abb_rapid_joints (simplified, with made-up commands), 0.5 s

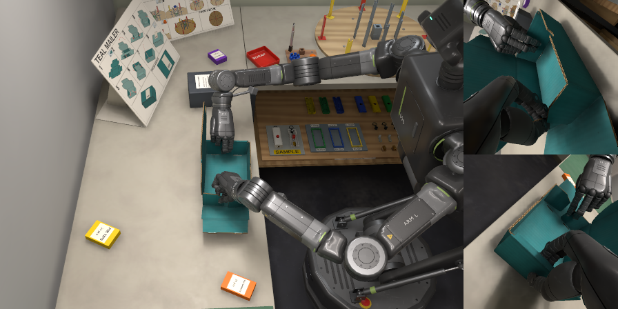R joints 68 21 -43 56 82 -86 -74, 604 -134 798, 7 1 -100, -7 100 0, 3, tips 22 39 123, 22 59 124, 6 56 125, -10 43 56, -22 42 51. L joints 71 33 -68 79 84 -45 -57, 624 78 806, 45 -6 -89, -8 99 -10, 0, tips 14 -40 124, 23 -50 125, 5 -54 125, -10 -43 55, -22 -42 51. Torso joints 214. Base. Camera 664 887 1922, -5 -66 -75, -100 5 2
T_ROB_R: MoveAbsJ [68.1,20.9,-43.4,56.1,82.2,-85.7,-73.8], v10, fine, tool0;
T_ROB_R: g_MoveTo 3.4;
T_ROB_R: Set_thumb [22.2,39.5,123.1];
T_ROB_R: Set_index [22.2,59.3,124.0];
T_ROB_R: Set_middle [6.0,56.4,124.6];
T_ROB_R: Set_ring [-10.2,42.9,55.6];
T_ROB_R: Set_little [-22.3,42.3,50.7];
T_ROB_L: MoveAbsJ [70.7,32.6,-68.0,79.5,83.9,-45.5,-57.4], v10, fine, tool0;
T_ROB_L: g_MoveTo 0.0;
T_ROB_L: Set_thumb [14.1,-40.3,123.7];
T_ROB_L: Set_index [23.1,-49.9,125.0];
T_ROB_L: Set_middle [5.3,-54.2,124.7];
T_ROB_L: Set_ring [-10.0,-43.3,55.4];
T_ROB_L: Set_little [-21.8,-41.6,50.8];
Set_torso [214.4];
Set_base [0.0,0.0,0.0];

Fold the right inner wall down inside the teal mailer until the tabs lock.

T_ROB_R: MoveAbsJ [68.1,21.2,-47.3,58.0,80.1,-83.1,-68.7], v40, fine, tool0;
T_ROB_R: g_MoveTo 0.0;
T_ROB_R: Set_thumb [20.9,74.8,102.9];
T_ROB_R: Set_index [20.8,43.0,117.0];
T_ROB_R: Set_middle [5.0,37.8,114.2];
T_ROB_R: Set_ring [-10.7,43.4,56.2];
T_ROB_R: Set_little [-21.7,41.3,50.6];
T_ROB_L: MoveAbsJ [70.7,32.4,-67.9,79.1,83.9,-45.5,-57.6], v10, fine, tool0;
T_ROB_L: Set_thumb [21.9,-77.4,102.6];
T_ROB_L: Set_index [17.7,-30.2,114.5];
T_ROB_L: Set_middle [4.9,-36.4,113.5];
T_ROB_L: Set_ring [-10.2,-43.7,55.2];
T_ROB_L: Set_little [-21.4,-41.6,50.8];
Set_base [0.2,0.0,0.0];
